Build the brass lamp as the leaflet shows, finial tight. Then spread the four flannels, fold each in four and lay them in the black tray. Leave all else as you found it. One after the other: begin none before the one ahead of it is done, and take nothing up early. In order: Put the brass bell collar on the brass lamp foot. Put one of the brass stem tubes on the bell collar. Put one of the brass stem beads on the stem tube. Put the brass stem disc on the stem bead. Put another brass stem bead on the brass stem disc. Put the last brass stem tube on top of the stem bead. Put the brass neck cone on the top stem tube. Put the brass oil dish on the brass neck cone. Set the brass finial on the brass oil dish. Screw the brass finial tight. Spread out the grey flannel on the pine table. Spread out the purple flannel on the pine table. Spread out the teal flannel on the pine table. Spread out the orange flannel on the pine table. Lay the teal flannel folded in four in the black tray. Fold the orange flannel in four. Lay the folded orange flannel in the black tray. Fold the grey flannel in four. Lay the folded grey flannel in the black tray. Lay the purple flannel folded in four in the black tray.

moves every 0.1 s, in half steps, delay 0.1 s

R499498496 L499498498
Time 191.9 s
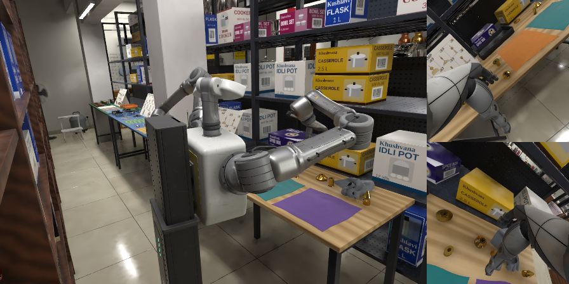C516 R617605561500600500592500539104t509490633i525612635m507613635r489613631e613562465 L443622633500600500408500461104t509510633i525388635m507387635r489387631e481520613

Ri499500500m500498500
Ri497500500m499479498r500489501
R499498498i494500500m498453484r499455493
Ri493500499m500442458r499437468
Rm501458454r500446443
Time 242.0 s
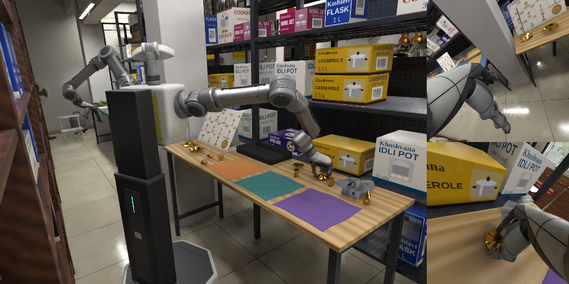C516 R631645567508597522595500467026t514521634i517579635m507548571r489545563e567533519 L296583684500600500445500416104t509510633i525388635m507387635r489387631e339481689

R523504519502516499500t499507499
R523504519504516499500t499507499
R520504518504516499500t499507499
R518504519504516499500t499507499
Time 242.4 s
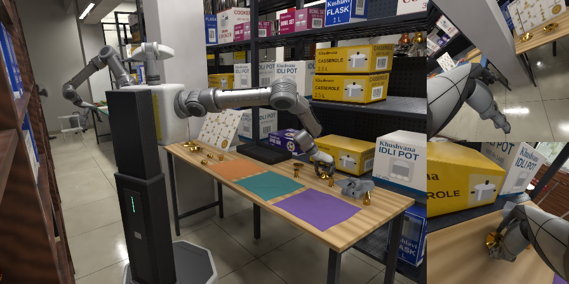C516 R636645571511597522590500457026t514522634i516579635m507548571r489545563e569537522 L296583684500600500445500416104t509510633i525388635m507387635r489387631e339481689

R518504519501518497500t499506499
R516504519501520497500t499506499
R514504520504520499500t499506499
R512504519504522499500t499505500i501496500
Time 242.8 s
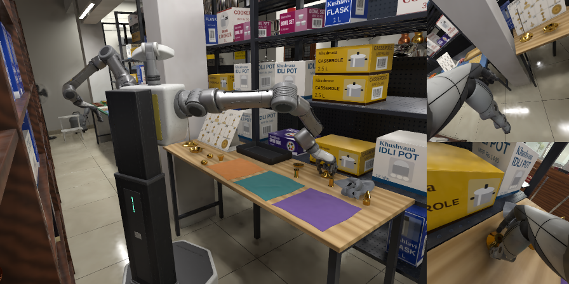C516 R639645575515596522583500445025t514522633i516579635m507548571r489545563e570541527 L296583684500600500445500416104t509510633i525388635m507387635r489387631e339481689

R512504519501522497500t499505500
R513504521501522497500t499505499
R513504521502524499500t498505499
R512504519502524499500t498504499
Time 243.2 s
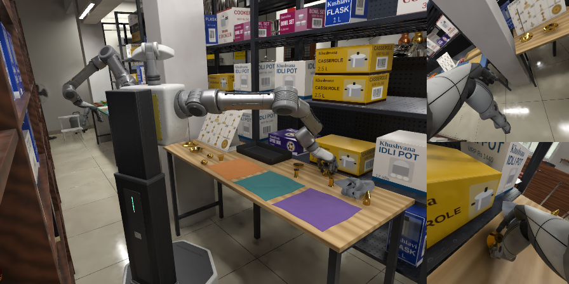C516 R642645578520596520573500432025t514523634i517580635m507548571r489545563e572545532 L296583684500600500445500416104t509510633i525388635m507387635r489387631e339482689

R513504521503522497500t498504499
R513504521503522497500t498504499
R512504519502522499500t498504499
R509504518502518499500t498504499
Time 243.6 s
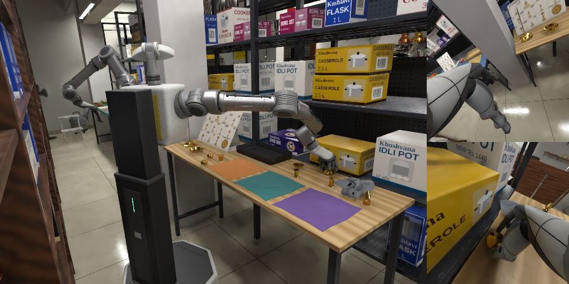C516 R645645582524595518561500420025t514523633i517580635m507548571r489545563e574549538 L296583684500600500445500416104t509510633i525388635m507387635r489387631e339482689

R505504513502514499500t498504499
R502504506t498504499
Rt498504500
Rt498504500
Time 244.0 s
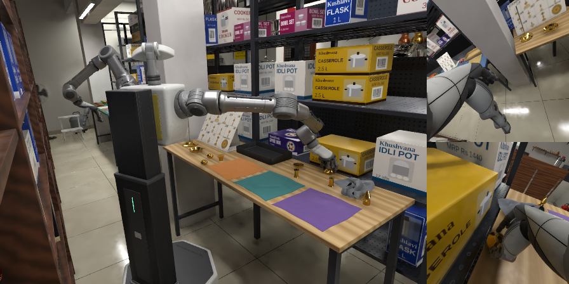C516 R646645584526595517554500416025t514523633i517580635m507548571r489545563e574551541 L296583684500600500445500416104t509510633i525388635m507387635r489387631e339482689

Rt498504500
Rt498503499i500496499
Rt499501500i500499500
R500504500t500499500i500501500
hold
Rt500499500i500501500
Rt500499500i500501500
Rt499497500i500503500
Rt499493500i500507500m500499503r500499502
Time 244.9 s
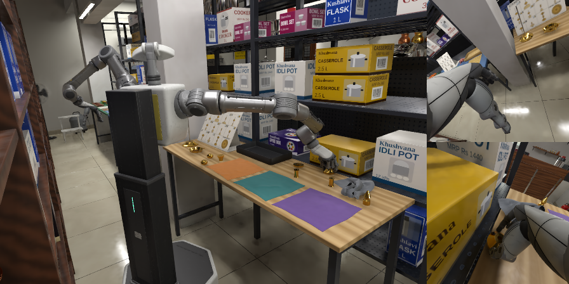C516 R646645584526595517554500416028t514521633i517582635m507548571r489545563e574551541 L297583684500600500445500416104t509510633i525388635m507387635r489387631e339482689

Rt499492500i500507500m500499505r500499505
Rt499493500m500500506r500499506
Rt500498500i500501500m500500505r500499505
Ri499499500m500500504
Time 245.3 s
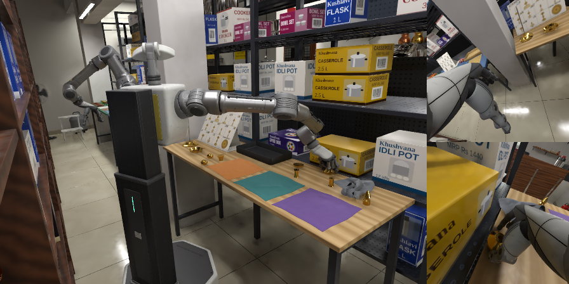C516 R647646584526595517554500416039t512513634i517589635m507547577r489544569e574551541 L297583684500600500445500416104t509510633i525388635m507387635r489387631e339482689

Rr500500502
hold
hold
R489498494
R481498486
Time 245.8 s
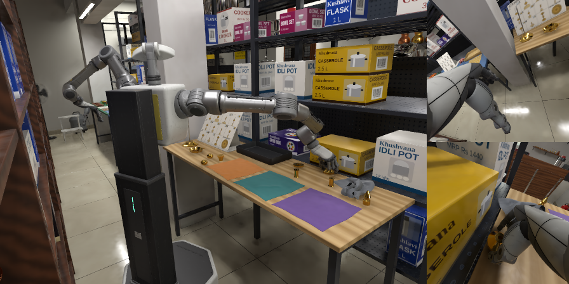C516 R646646584526595517554500416038t513514633i516588635m507547580r489544571e574551540 L297583684500600500445500416104t509510633i525388635m507387635r489387631e339482689

R487498488
hold
R497500499
hold
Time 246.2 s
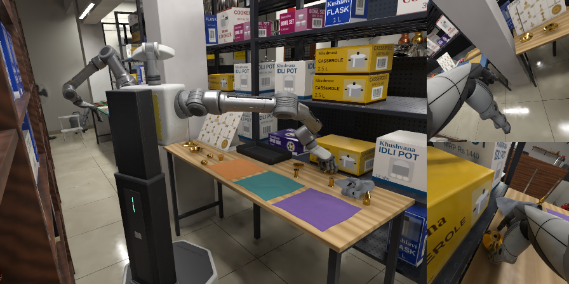C516 R644646583526595517554500416038t513514633i516588635m507547580r489544571e574550539 L297583684500600500445500416104t509510633i525388635m507387635r489387631e339482689

hold
hold
Rt500501500i500496500
Rt500502500i500495500
Ri500495500
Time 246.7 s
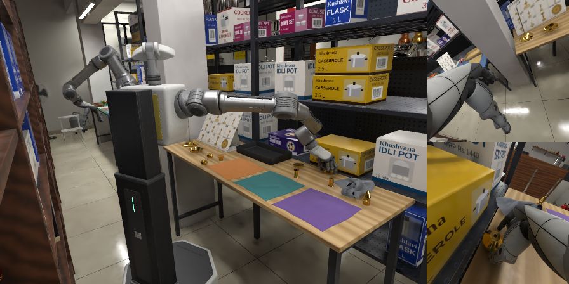C516 R644646583526595517554500416037t513514634i516586635m507547580r489544571e574550539 L297583684500600500445500416104t509510633i525388635m507387635r489387631e339482689

Rt500502500i500495500
Rt500502500i501500500
Rt500503501
Ri500501500
Rt501503500
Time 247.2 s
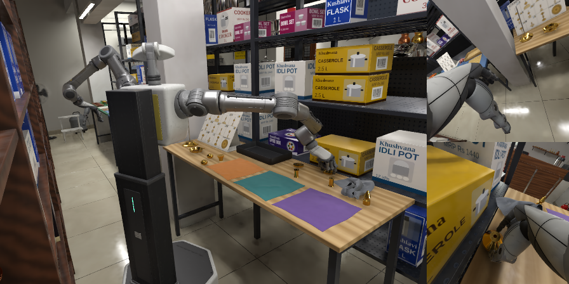C516 R644646583526595517554500416032t513517634i516584635m507547580r489544571e574550539 L297583684500600500445500416104t509510633i525388635m507387635r489387631e339482689

Rt500500499i500499500
Rt500504499i500494499m500500499r500500498
Rt500504500m500500496r500500497
Rt500505500i500494500r500500497
Rt500505500m500500497r500500497
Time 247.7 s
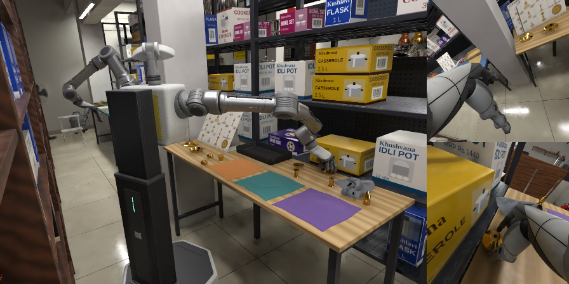C516 R644646583526595517554500416030t513518634i516582635m507547577r489544569e574550539 L297583684500600500445500416104t509510633i525388635m507387635r489387631e339482689

Rt500506500i501495500m500500497r500500497
Rt500506499i501494499m500500497r500500497
Rt500507499m500500497r500501497
hold
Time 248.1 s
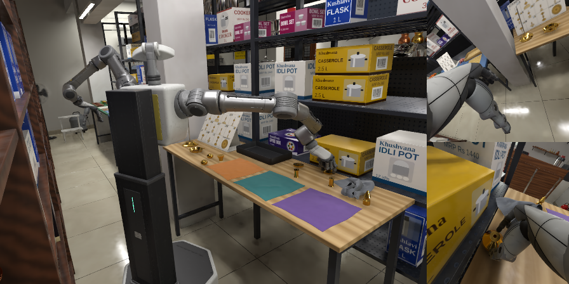C516 R644645583526595517554500416028t513520634i517581635m507547573r489544565e574550539 L297583684500600500445500416104t509510633i525388635m507387635r489387631e339482689

hold
R503500501
R506500504
R509502507
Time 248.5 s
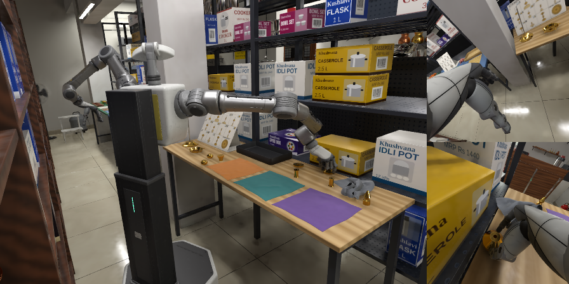C516 R645645583526595517554500416027t514521634i516580635m507547572r489545564e574550539 L296583684500600500445500416104t509510633i525388635m507387635r489387631e339482689

R514502507
R516502509t499504500m500501499
R516502509
R514502509t499504500
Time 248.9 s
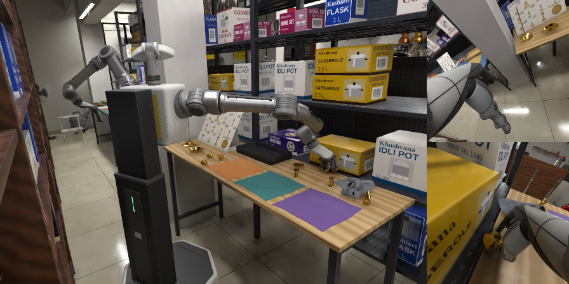C516 R648645585526595517554500416027t514521634i516580635m507548572r489545564e574551542 L296583684500600500445500416104t509510633i525388635m507387635r489387631e339482689

R514502509t499504499
R514502507t499504499
R510502504t499504499
Rt499504500
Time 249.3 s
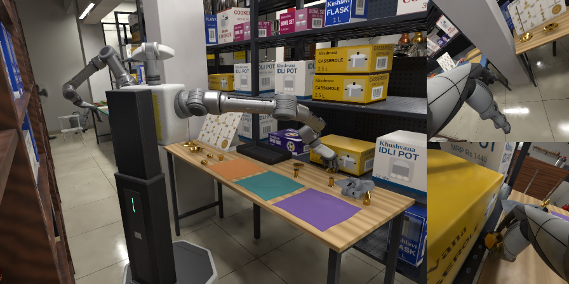C516 R650645587526595517554500416027t514521634i517580635m507548571r489545564e575553544 L296583684500600500445500416104t509510633i525388635m507387635r489387631e339482689

Rt499504500
Rt499504500
Rt499504499
R500504500t499504499
Rt499504499
R503502501t499504500
R508504503t499504500
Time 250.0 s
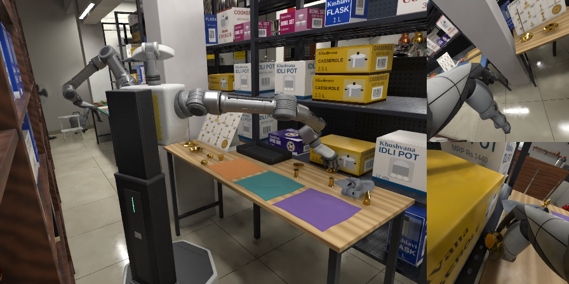C516 R651645587526595517554500416026t514521634i517580635m507548571r489545564e575553544 L296583684500600500445500416104t509510633i525388635m507387635r489387631e339482689

R509504505t499504500
R509504505t499504499
R510504504t499504499
R508504503t499504499
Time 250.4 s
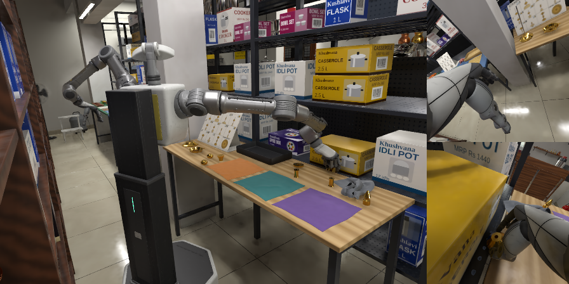C516 R653646588526595517554500416026t514522634i517580635m507548571r489545564e575554546 L297583684500600500445500416104t509510633i525388635m507387635r489387631e339482689

R503502503t499504499
Rt499505500i500495500
R500500500t499505500
Rt499505500
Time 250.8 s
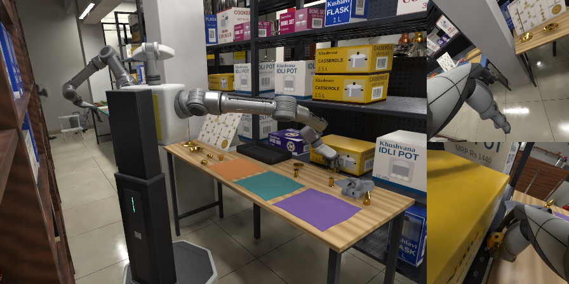C516 R653646589526595517554500416026t514522634i517579635m507548571r489545564e575555547 L296583684500600500445500416104t509510633i525388635m507387635r489387631e339482689

Rt499504499
Rt499503499i500496499
Rt500501500i500499500
Rt500500501i500501500
Rt500499500
Ri500501500
Rt500499500i500501500
Rt500497500i500504500
Rt499492500i500508500m500499503r500499502
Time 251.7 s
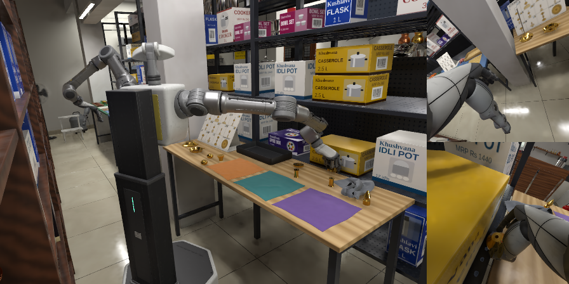C516 R653646589526595517554500416029t514520634i517581635m507548571r489545564e575555547 L297583684500600500445500416104t509510633i525388635m507387635r489387631e339482689

Rt498488500i500512500m500499505r500499505
Rt498488500i500511500m500500506r500499506
Rt499493500i500506500m500500505
Rt500498500r500500503
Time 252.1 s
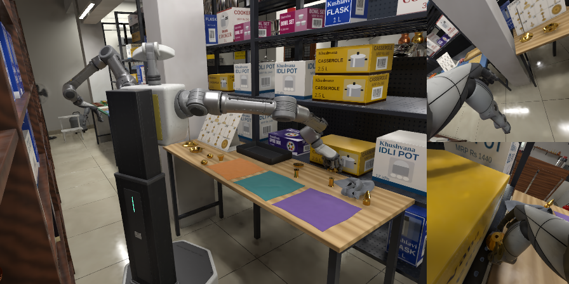C516 R653646589526595517554500416047t512508634i517594635m507547577r489543569e575555547 L297583684500600500445500416104t509510633i525388635m507387635r489387631e339482689

Rm500500502
hold
Rm500500501
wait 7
R497500499500502500500
R498502501498502501500
R498504501497504503500
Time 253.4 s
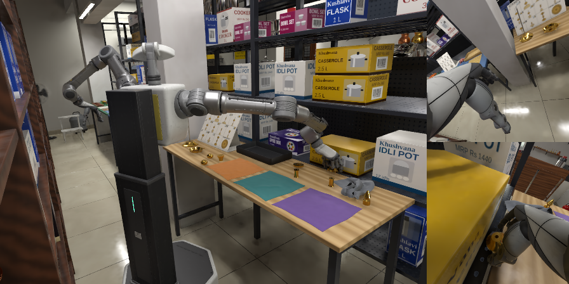C516 R653646589526595516553500415048t511507634i517595635m507547580r489543571e575555548 L297583684500600500445500416104t509510633i525388635m507387635r489387631e339482689

R497504499498504505500
R497506499498504505500
R498506501498504505500
R498504501497504503500
